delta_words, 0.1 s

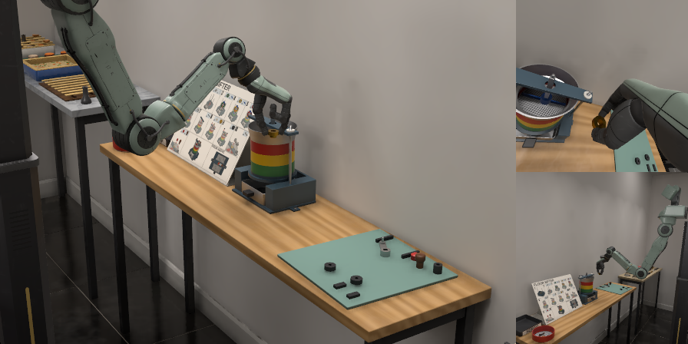R 41 705 2251, 0 100 0, 99 0 14, 14, tips 20 33 148, 20 78 150, 9 54 76, -14 51 68. Base. Camera 966, 0 35 94, 100 0 0

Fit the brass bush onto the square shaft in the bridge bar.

R left 2 up 28 away 56 tipaway 0 close 14t501512498i502489497m500500500r500500500 B500500500
